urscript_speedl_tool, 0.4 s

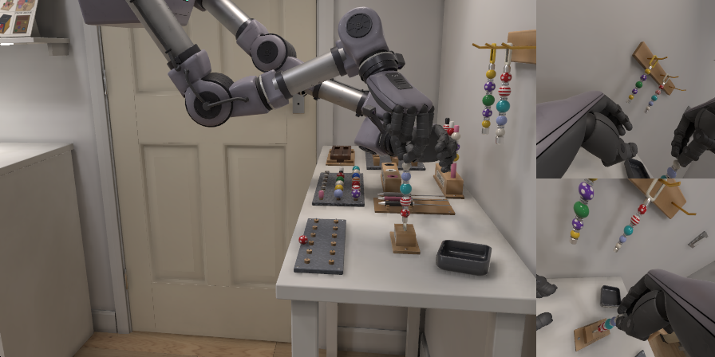R 229 177 821, -1 100 0, 54 1 -84, 3, tips 15 37 124, 21 55 125, 5 56 125, -12 41 58, -27 38 54. L 296 196 917, -17 19 -97, -93 29 22, 21, tips 15 -29 125, 22 -65 126, 5 -65 125, -12 -65 122, -32 -65 109. Base. Camera 338, -1 25 97, 100 2 0

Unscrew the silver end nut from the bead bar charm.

speedl(in_tool([-0.001, 0.002, -0.001, 0.00, -0.01, -2.07]), a=5) # right
rq_move(255) # right
set_thumb([0.000, 0.000, 0.000]) # right
set_index([0.000, 0.000, 0.000]) # right
set_middle([0.000, 0.000, 0.000]) # right
set_ring([0.000, 0.002, -0.004]) # right
set_little([0.000, 0.001, -0.003]) # right
speedl(in_tool([0.000, 0.000, 0.000, 0.00, 0.00, 0.00]), a=5) # left
rq_move(201) # left
set_thumb([0.000, 0.000, 0.000]) # left
set_index([0.000, 0.000, 0.000]) # left
set_middle([0.000, 0.000, 0.000]) # left
set_ring([0.000, 0.000, 0.000]) # left
set_little([0.000, 0.000, 0.000]) # left
set_base([0.000, 0.000, 0.000])
